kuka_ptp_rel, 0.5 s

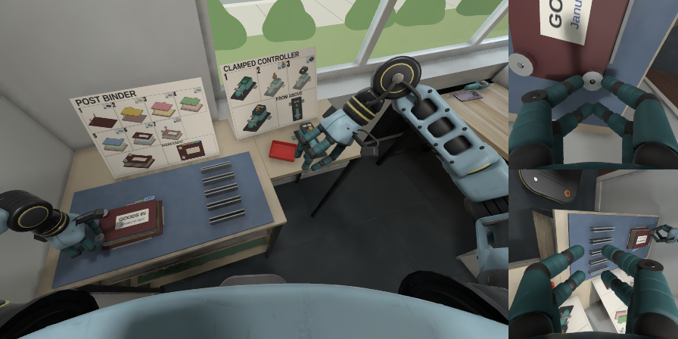R joints 45 53 -35 115 -77 96 124, 390 -145 275, -19 54 -82, -27 78 57, 19, tips 19 -18 131, 19 18 131, -19 18 131, -19 -18 131. L joints 14 106 -58 119 79 -49 51, 273 471 69, -4 7 -100, -89 -45 0, 19, tips 19 16 131, 19 -18 131, -19 -6 127, -19 6 127. Torso joints 822. Base. Camera 122 -2 651, 55 -3 -84, -5 -100 0

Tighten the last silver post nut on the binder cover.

R: PTP_REL {A1 -0.09, A2 0.13, A3 0.08, A4 0.17, A5 0.06, A6 -0.05, A7 0.03}
R: GRIP(19.4)
L: PTP_REL {A1 -2.91, A2 0.82, A3 2.07, A4 0.21, A5 -0.41, A6 6.37, A7 -62.44}
L: GRIP(3.5)
L: SET_thumb({thumb_x 0.0, thumb_y 2.4, thumb_z 0.5})
L: SET_index({index_x 0.0, index_y -4.4, index_z 2.2})
L: SET_middle({middle_x 0.0, middle_y -3.4, middle_z 1.5})
L: SET_ring({ring_x 0.0, ring_y 2.9, ring_z 2.3})
